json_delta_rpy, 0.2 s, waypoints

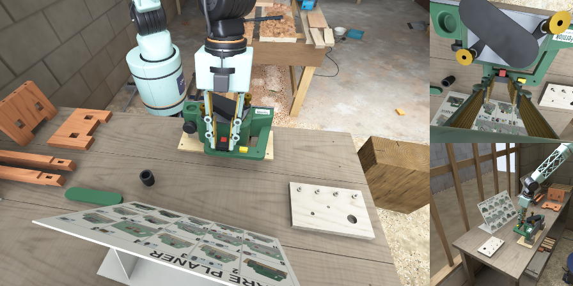R 478 -643 138, 0 -22 -97, 100 0 0, 39. Camera 535 -1018 582, -13 62 -77, 99 16 -4

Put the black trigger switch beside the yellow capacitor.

{"arm": {"position": {"x": 0.0, "y": 0.0, "z": -7.0}, "rotation": {"roll": -0.1, "pitch": 0.0, "yaw": -0.2}, "grip": 0.16}}
